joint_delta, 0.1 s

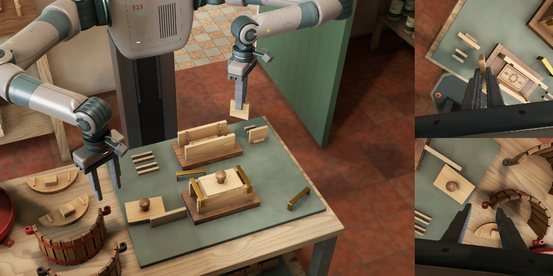R joints 99 44 -97 85 -83 89 -162, 680 -313 180, 0 0 -100, 39 -92 0, 50. L joints 98 46 -93 136 89 -84 -47, 458 174 165, 11 -7 -99, 69 -71 13, 9. Torso joints 654. Base. Camera 1673 -407 1247, -69 26 -68, 36 93 0

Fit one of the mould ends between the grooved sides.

R498500500500499498500500 L479492511479493563221491 T502 B500500500
